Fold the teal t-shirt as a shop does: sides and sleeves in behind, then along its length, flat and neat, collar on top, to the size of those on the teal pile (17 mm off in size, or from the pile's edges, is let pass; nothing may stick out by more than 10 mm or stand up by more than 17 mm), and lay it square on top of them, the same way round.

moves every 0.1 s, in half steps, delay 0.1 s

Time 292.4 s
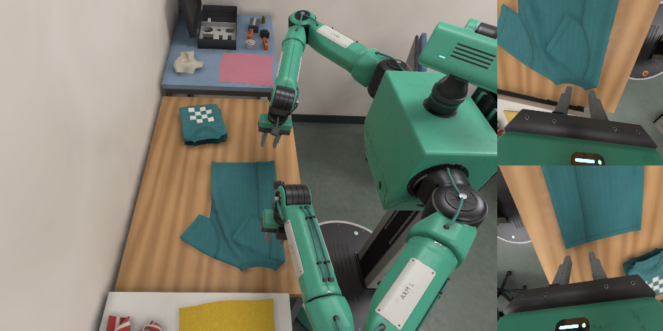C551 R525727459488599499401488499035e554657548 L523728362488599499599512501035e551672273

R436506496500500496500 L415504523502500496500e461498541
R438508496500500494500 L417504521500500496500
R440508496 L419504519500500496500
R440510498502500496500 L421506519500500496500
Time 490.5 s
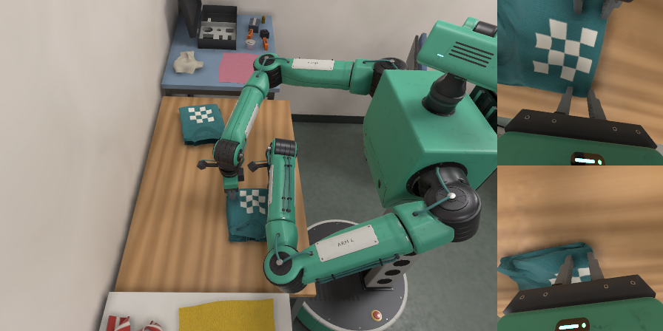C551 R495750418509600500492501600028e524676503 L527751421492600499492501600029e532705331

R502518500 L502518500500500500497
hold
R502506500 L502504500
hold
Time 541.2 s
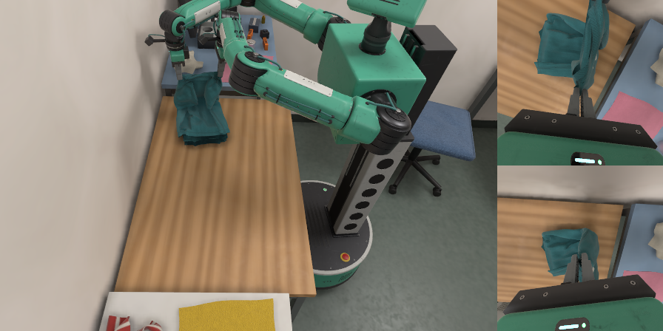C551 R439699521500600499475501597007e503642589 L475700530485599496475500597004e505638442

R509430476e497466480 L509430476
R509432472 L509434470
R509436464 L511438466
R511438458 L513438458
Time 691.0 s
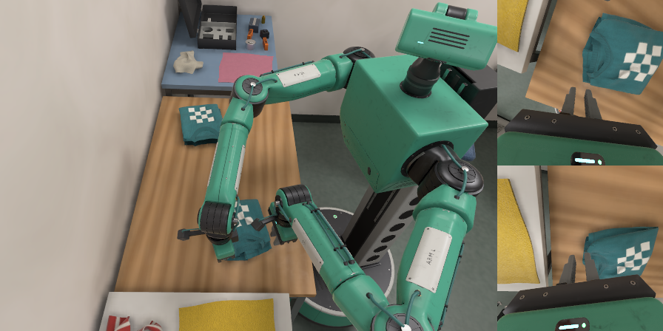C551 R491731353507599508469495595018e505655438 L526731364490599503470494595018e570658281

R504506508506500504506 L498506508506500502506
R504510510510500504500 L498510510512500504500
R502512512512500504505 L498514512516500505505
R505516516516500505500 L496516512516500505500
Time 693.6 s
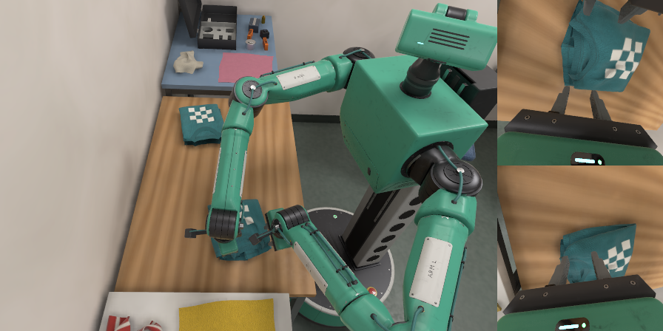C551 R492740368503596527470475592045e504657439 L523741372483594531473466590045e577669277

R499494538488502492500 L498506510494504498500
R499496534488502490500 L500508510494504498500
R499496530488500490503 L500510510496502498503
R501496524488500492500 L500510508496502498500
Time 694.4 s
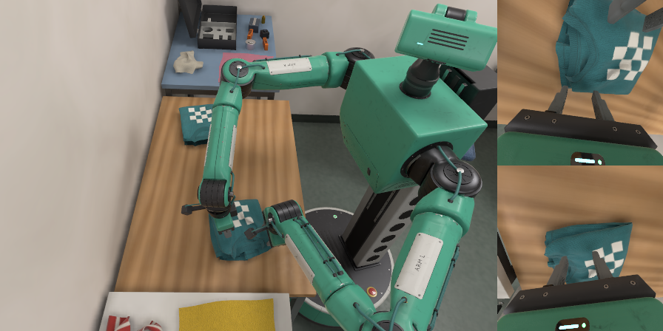C551 R492739379514599510470495595048e496656461 L522745375488596525475473593048e570670281

R502498502494500496503 L502516500
R502498502498500498500 L502522500
L502526502
L502522504
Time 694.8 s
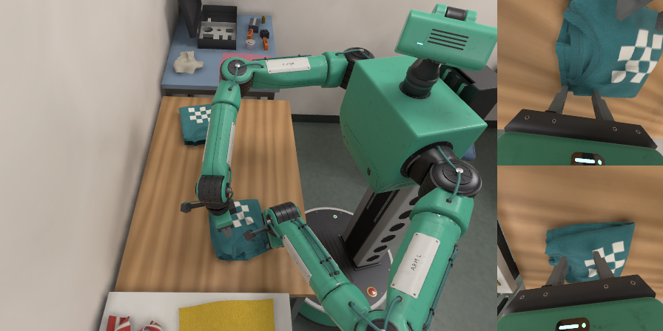C551 R492739379517598506469500595051e495658465 L522750375489596524475474593048e568672282

L500516504
hold
L502502502
hold
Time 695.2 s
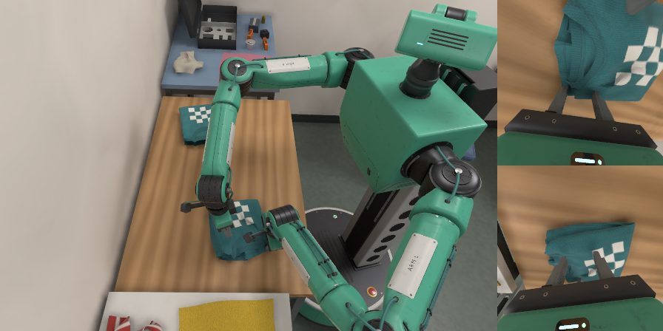C551 R492739379517598506469499595051e495658465 L522753375488596524476474593048e568674283

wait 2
L502500500500500500497
L502500498500500500492
L502500498
L502498498500500500497
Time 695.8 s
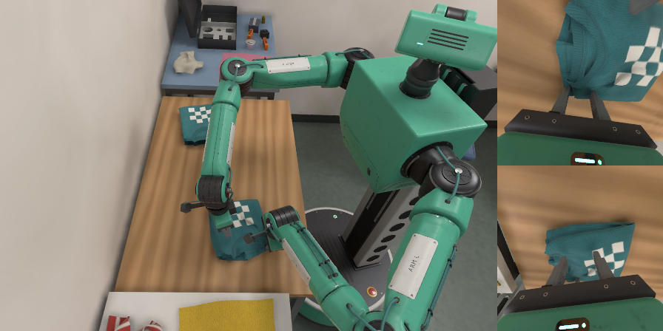C551 R492739379517598506469499595051e495658465 L522753375489596524476474593040e569674283

L502500498
L502500498500500500496
L502500498
L502498498
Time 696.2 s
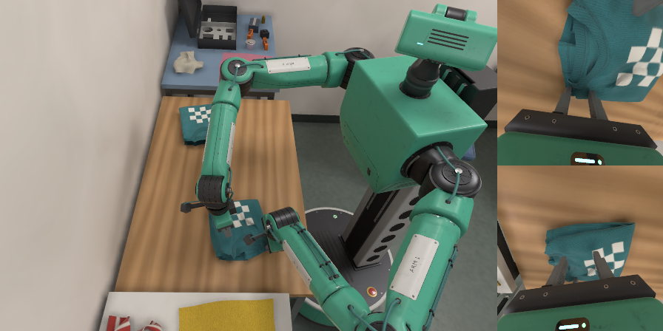C551 R492739379517598506469499595051e495658465 L523753374489596524476474593033e569674282

L502498498
hold
hold
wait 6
R504498490500500500497 L502498502498500500500
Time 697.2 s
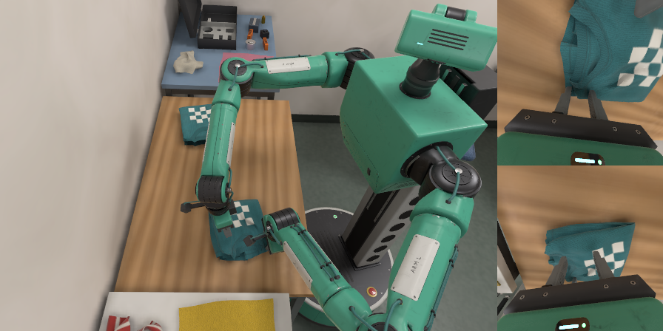C551 R492739379517598506469499595051e495658465 L523753373489596524476474593033e570674282

R503500478500502502500 L502498502496500500500
R505500466500502504500 L502498502496500500500
R505502460500502504500 L502500500496500500500
R506504456500502506500 L502498500494500498500
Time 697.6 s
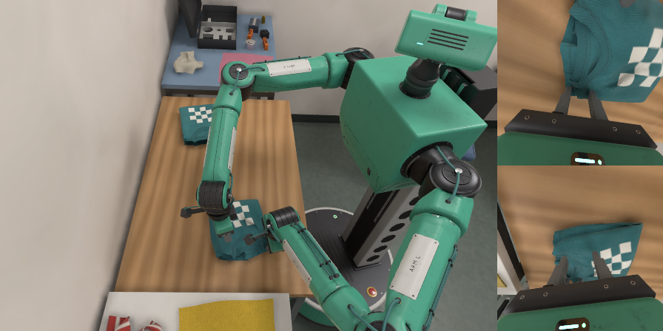C551 R492739374515599506470499595048e496658460 L523753373489597522475476594033e569674282

R506506456498504506496 L502498502494500498500
R505508462498504506500 L500496504492500498500
R503510470500502506500 L502498502492500498500
R503512478500502506500 L500496502494500498500
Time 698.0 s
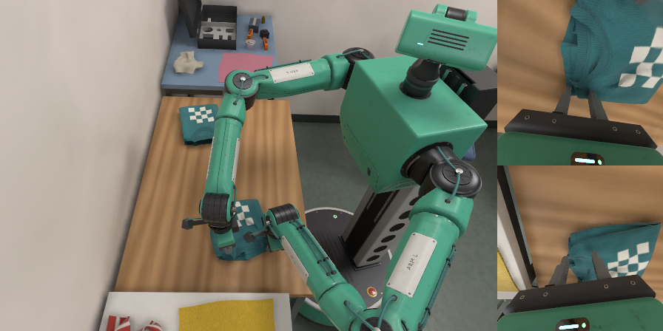C551 R493741365512599506473498596044e499660451 L523753373490598517475481595033e567674284

R503512484500504506500 L502496502494500498500
R504516492 L500496502492500498500e480488513
R502522496 L502496502488500498500
R500528500500500502500 L502496500488500498500
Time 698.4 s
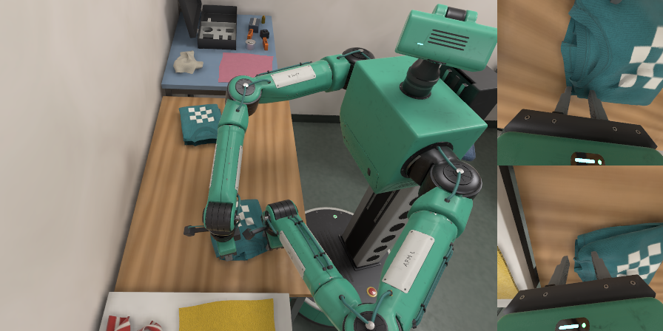C551 R493744361509599506474496597044e501661447 L523753373491599514475485596033e564672286

R500532502 L502494502488500498500
R502528504 L500496502490500496500
R502522504 L500496502492500498500
R502510502
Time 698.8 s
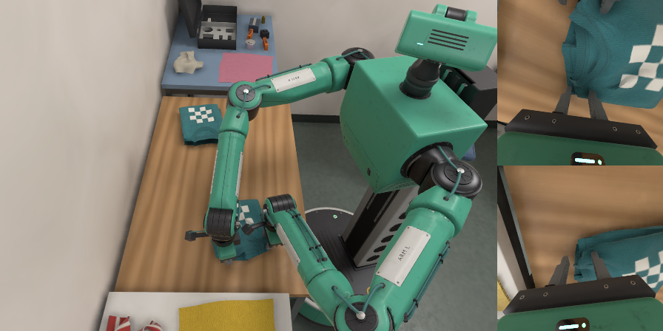C551 R493751361508599506474496597044e501665445 L523752373493600505475494597033e560670289

hold
hold
hold
R500498506492500498492 L502498504496500498497
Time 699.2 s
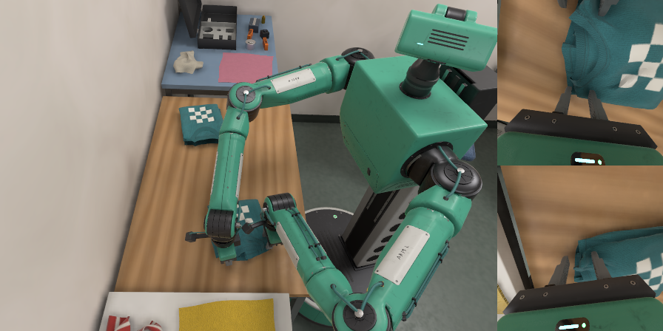C551 R493752361508599506474496597044e502666445 L523752373493600504475495597033e559670289

R498498508484500497486 L500498506492500496500
R498496512482500495500e483504539 L500498508492500498496
R498496510484500497494e487504534 L500498508494500498492
R500496508490500498500e493502522 L500498504
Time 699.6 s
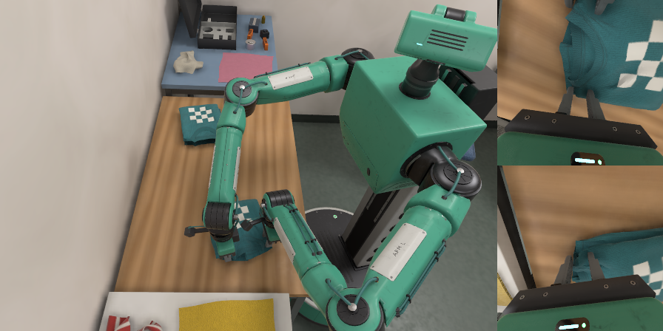C551 R493752362510599497474506596024e499666451 L523752374495600500475499597022e557670292

R500498506494500498495 L498496506498500500495
R500500506496500498500 L500500506
R500500508 L500500506
hold
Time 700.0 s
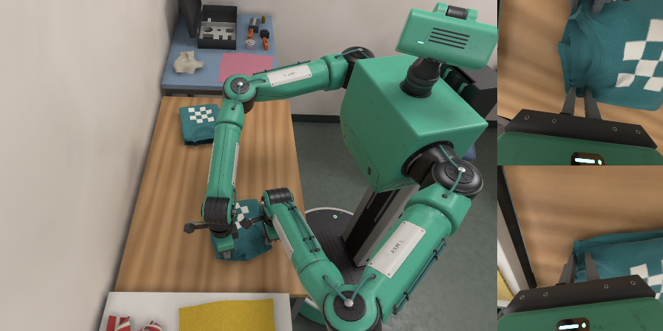C551 R493752363511599493474510596019e498666455 L522752375495600498475500597017e555669293

hold
hold
R500500506504500502494 L502498506500500500495
R500500508508500502490 L500498508500500500491
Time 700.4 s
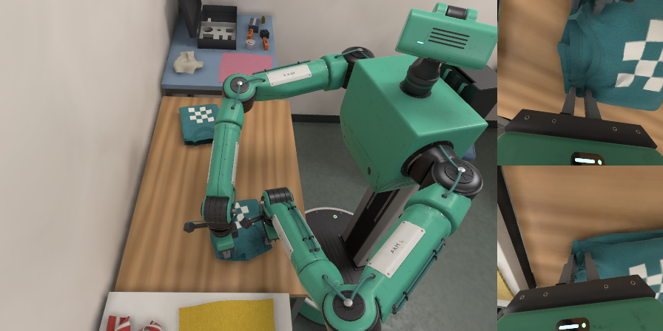C551 R492751364511599492475510596019e498666455 L522752375495600498475500597015e555669293

R500500508510500502500 L500498508
R500500508508500504495 L500498506500500500495
R500500508508500504500 L500498506
R500498506508500502500 L500498506
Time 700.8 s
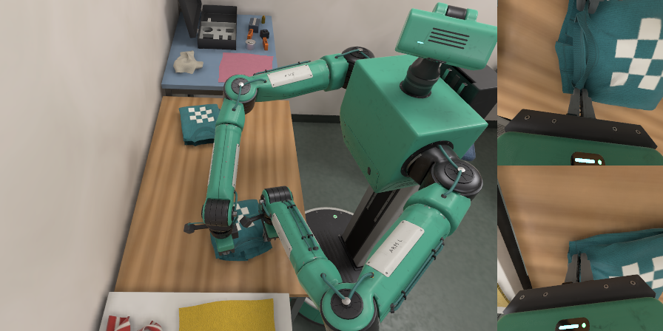C551 R492752365509600499475503597004e498665453 L522752376495600499475500597003e554670294

R500498504506500502500
hold
hold
hold
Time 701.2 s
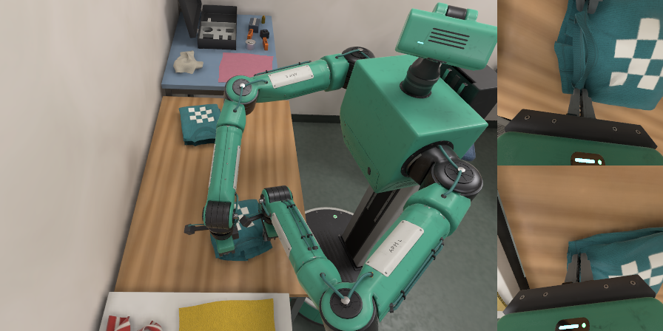C551 R492752365509600502474500597004e499664451 L522752376495600499475500597003e554670294

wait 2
R500498502502500500500 L502496502502500502500
R500494502504500500500 L502494502504500502500
R500492502506500502500 L500490502506500502500
R500490502508500504500 L500488502508500502500
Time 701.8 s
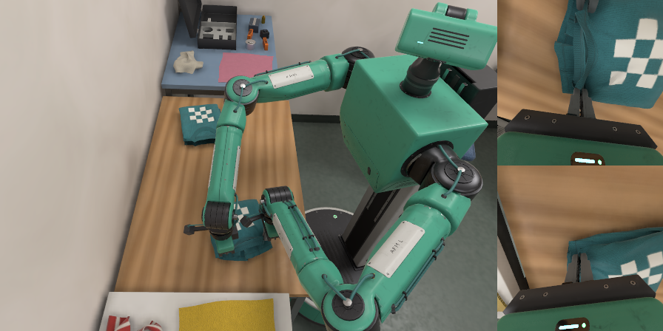C551 R492751365509600504474498597004e499664450 L522751376494600501475498597003e555670294

R500488502508500504500 L500488500508500502500
R498488500508500502500 L502490498508500502500
R498490502512500502500 L500490498510500504500
R498492502514500504500 L500492498514500504500
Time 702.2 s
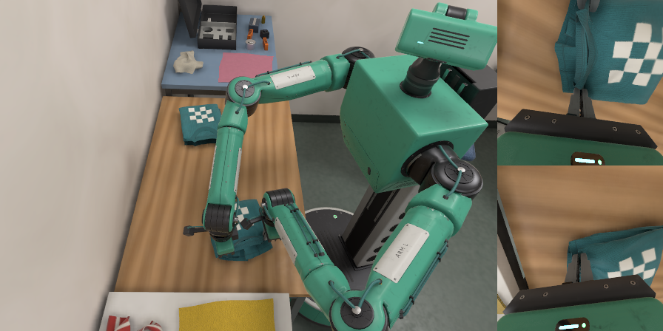C551 R491749365507599510475492596004e501663447 L522749376493600507475492596003e558669291

R496494500514500506500 L500492498516500503500
R494494500514500506500 L500492496514500504500
R494494500514500504500 L498494496514500504500
R494494502512500504500 L498496496512500504500
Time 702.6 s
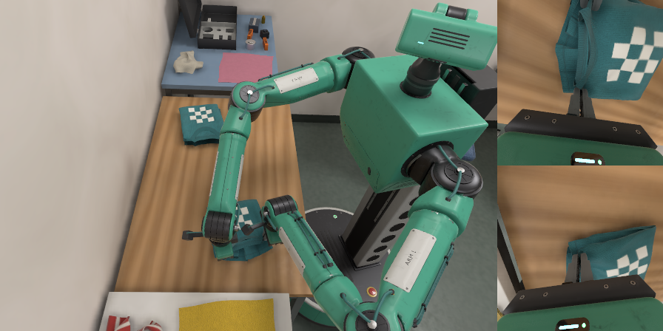C551 R490748365504598521475481595004e503662441 L521748375490598517475481595003e564670286

R494494502510500504500 L500496496510500504500
R496496502508500504500 L500496496508500502500
hold
hold
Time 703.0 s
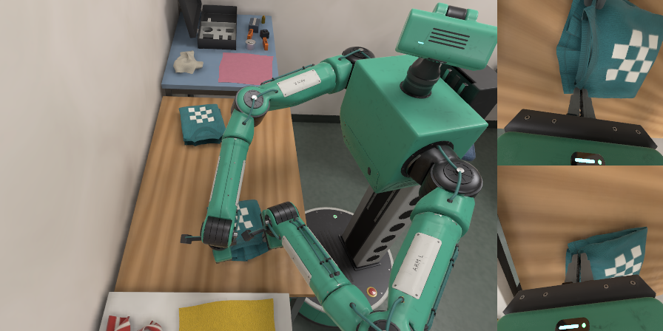C551 R489748365502596527476474593004e506662436 L521747373489597524476474594003e569671282

hold
hold
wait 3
L502500502502500502500
R502500502506500502500 L502502502508500502500
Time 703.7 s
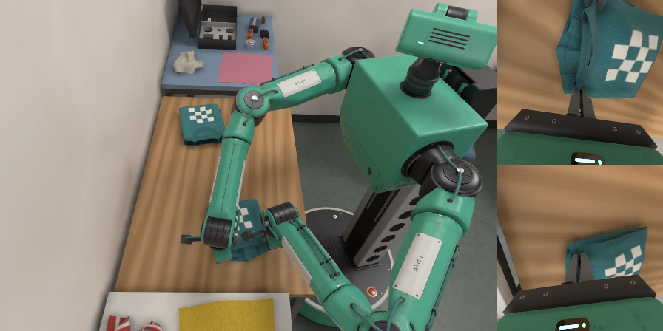C551 R489748365502596527476474593004e506662436 L521748373489597524476474594003e569671282

R502502502512500504500 L502504502512500504500
R502504500516500503500 L502504500516500503500
R502504502516500503514 L504502500516500503515
R502502502510500504500 L502500502510500504500
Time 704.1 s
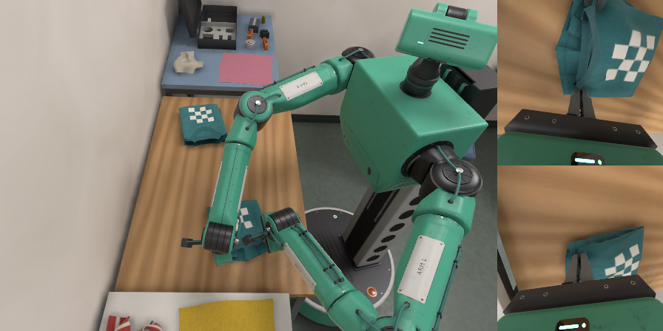C551 R489749365501594534476467591004e509664431 L521748373487594531476467591003e573673280

hold
hold
L502500504
hold
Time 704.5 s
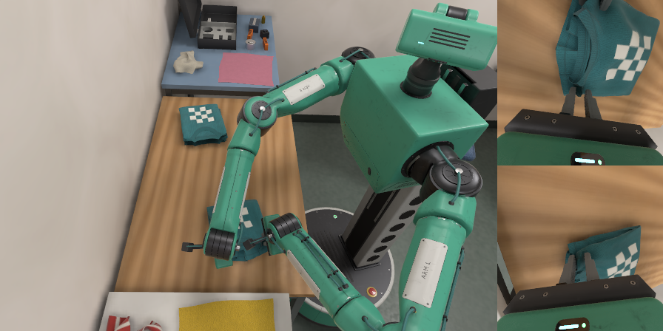C551 R489749365499592538477463590018e511665428 L521749373485593535477462590018e576674278

hold
hold
hold
hold
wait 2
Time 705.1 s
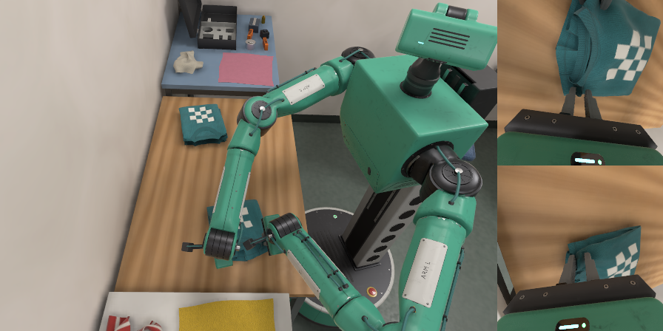C551 R489749364499592538477463590018e511665428 L521749373485593535477462590018e576674278

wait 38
L502498500
R504496492492500498500 L504498492492500498500
R505496484484500495500 L505498484484500495500
R505498482480500495500 L505498482478500495500
R506500486478500495500 L505498484478500495500e472480513
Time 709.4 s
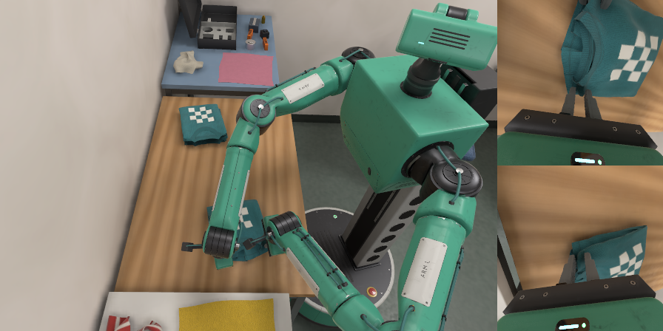C551 R489749362501594533476468592018e510665429 L522749371487594530476468592018e575673279

R508502488478500495500 L506502488478500495500
R506502490478500495500 L504504490478500495500
R504506492480500495500 L504506492480500495500
R502510496482500495500 L504508494482500497500
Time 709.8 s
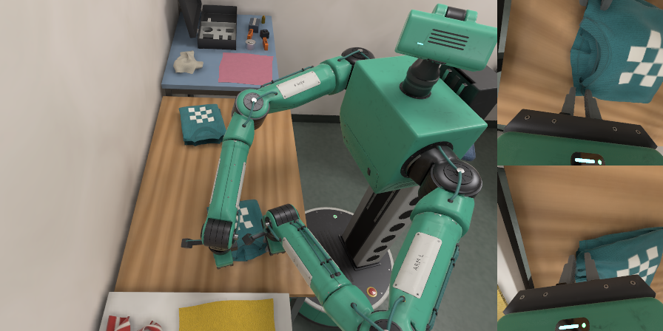C551 R490750359504598519475483595018e506665436 L522750368491598515475483595018e569670282

R504514500484500497500 L502514498484500497500
R502514500486500496500 L500516500486500496500
R502510502
R502500502 L502500502
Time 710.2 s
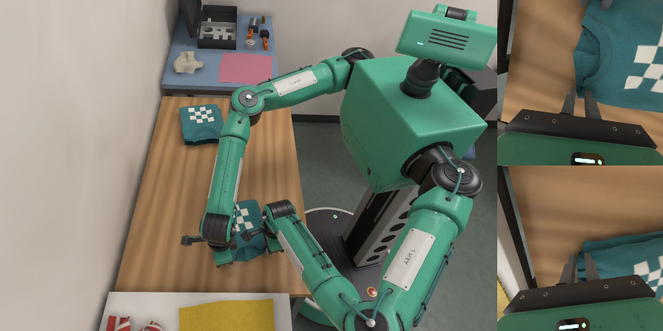C551 R490752358507599507475495597018e503667441 L523752367494600503475495597018e564670286

R502484502 L504484500
R502470502 L502468500
R500460502 L500460502
R500458504500500500506 L502460504500500500507
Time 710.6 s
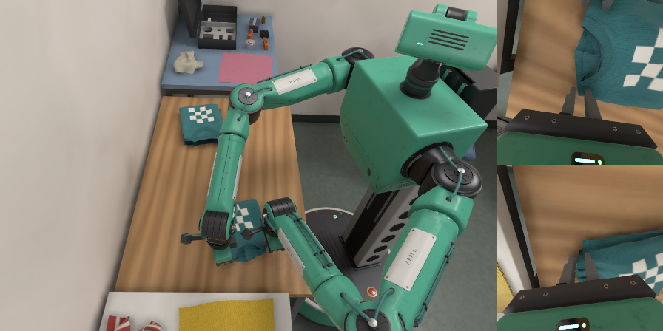C551 R491749358508599506475496597018e503665442 L523749367494600503475496597018e564669285

R498458506504500502500 L504460506504500502500
R496460508508500502506 L506460510506500502505e510478490
R494460508508500502500 L508460512508500502500
R492462510508500502500 L508464512508500502500
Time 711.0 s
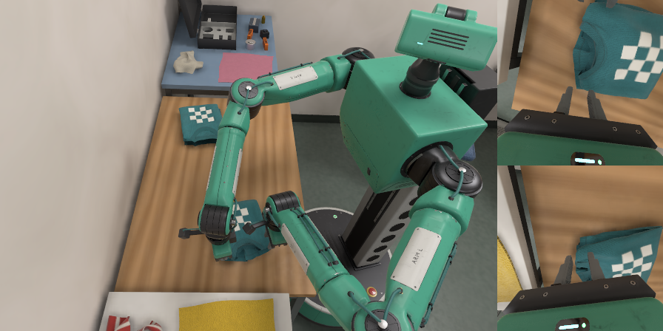C551 R490741359507599510475492596030e503660442 L523741368493600506475493597030e565665284

R494476508 L506478510
R498488504
hold
L500498502
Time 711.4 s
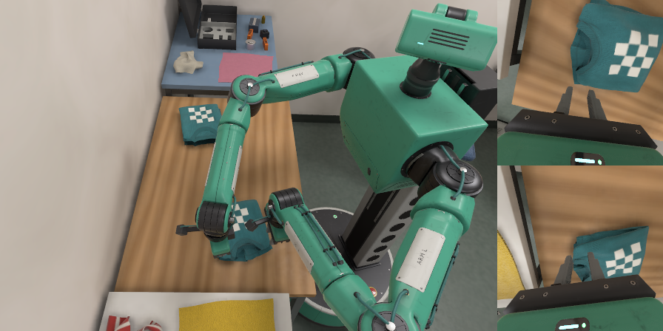C551 R488737360506599513475489596030e503657442 L524737369492599509475489596030e567663283

hold
hold
R501500516 L496498514498500502500
R501500532498500498500 L489498528496500504503
R498498552496500494500 L480500545492500504500
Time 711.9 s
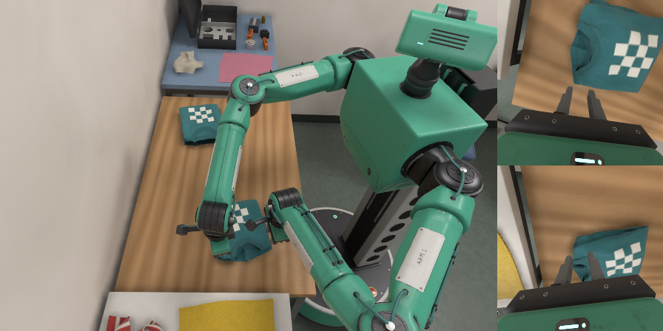C551 R489737361506599513475489596030e503657442 L524737370492599509475490596030e566663283

R498498564494500492503 L472500555490500506500
R499500572494500492500 L468500565490500506500
R501502576494500490500e477494577 L466502567490498508500e430496570
R501502576494502490500e481496579 L468504567488500508500
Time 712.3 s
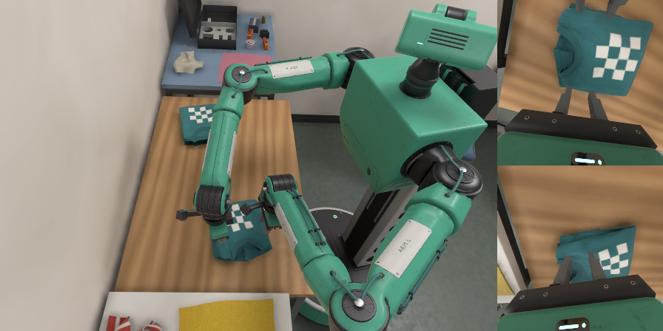C551 R488737371510599509474493596033e497656456 L519737378489599504475494597033e554664294

R499504576494502492500e483504581 L466504565488500508500
R499506584496500494500 L465506573494500504503
R497510584 L463508575498500502500
R500522568 L474522559
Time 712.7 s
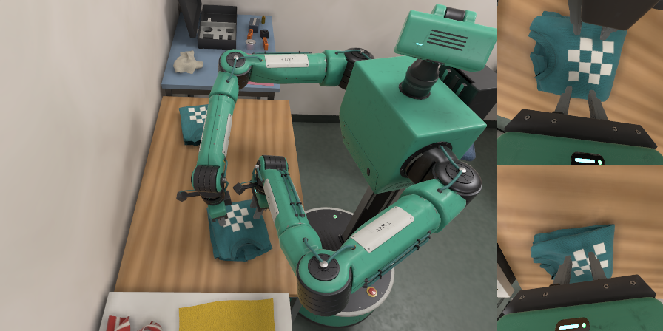C551 R488738389516599504475500597033e494655474 L510738394484599496475500597036e541663310

R501526542 L483524537500500502500
R503532518 L494532514
R500536504 L498536504
R502534500 L502534500
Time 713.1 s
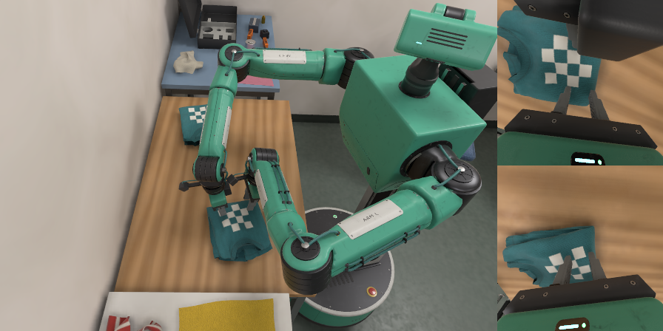C551 R487743399517598504474500597033e493657483 L506743403484599495475500597036e536668319

R502528500 L502528500
R502526500 L502524500500500500497e500510502
R502524500 L502522500
R502514500 L502516500
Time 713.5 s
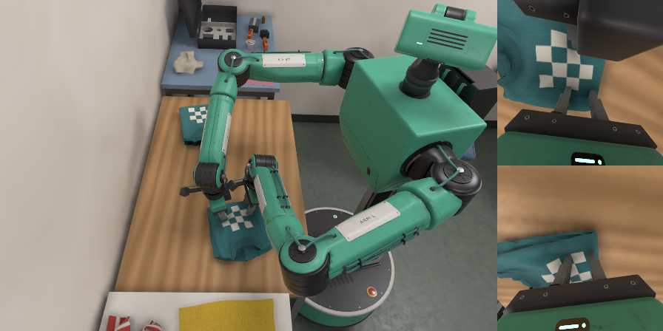C551 R487751399517598505474500597033e493661482 L506750403483599496475500597033e536671320

R502504500
hold
hold
L502498500500500500503
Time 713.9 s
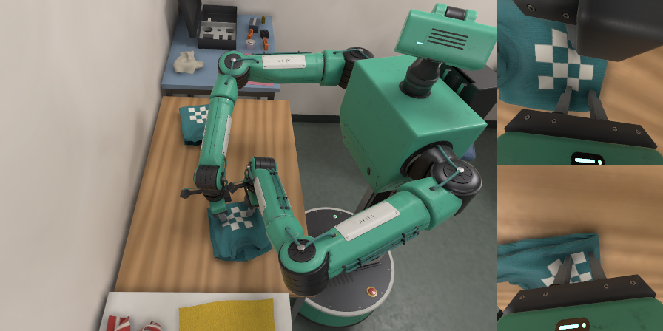C551 R487752399517598505474500597033e493662481 L506753403483599496475500597033e536672320

hold
L502498500500500500497
hold
hold
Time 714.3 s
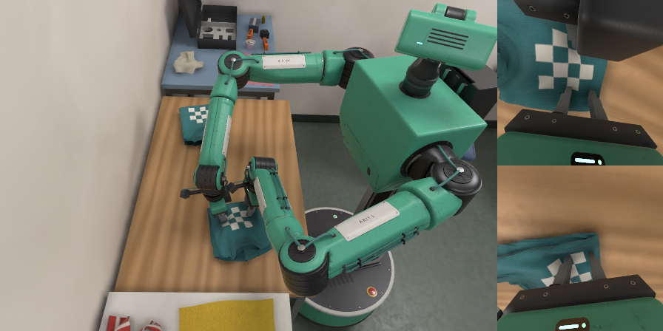C551 R487752399517598505474500597033e493662481 L506752403483599496475500597033e536672320

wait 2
L500500500
L500502498500500502503
hold
L502500500500500500497
hold
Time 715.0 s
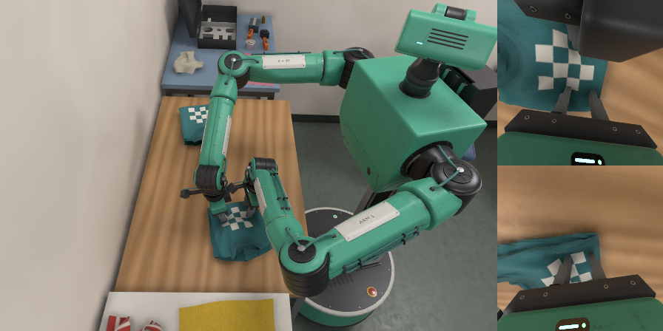C551 R487752399517598505474500597033e493662481 L506753403483598496475500597036e536672320

hold
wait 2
R502504500 L502502500
R502508500 L502506500500500500503
R502510500 L502510500
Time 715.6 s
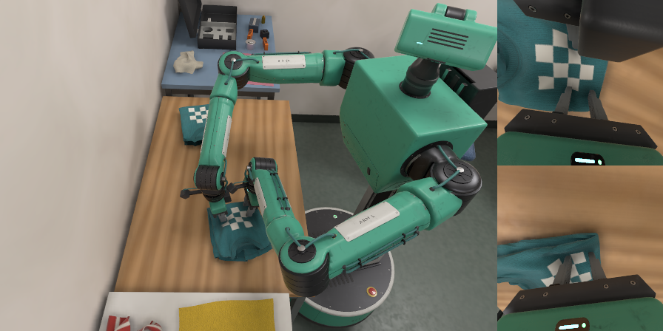C551 R487753399517598505474500597033e493662481 L506753403483598496475500597033e536672320

R502512500 L502510500500500500497
hold
hold
hold
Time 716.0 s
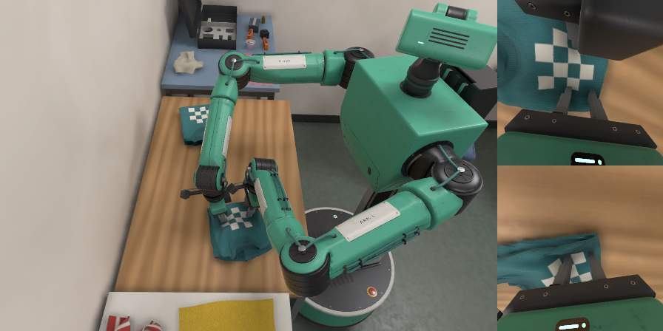C551 R487753399517599504474500597033e493663481 L506754403483598496475500597033e536673320

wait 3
R502486502 L502484500
R502462500 L502460500
R500444498 L504444500498500500503
R498436496 L510438498e500464492
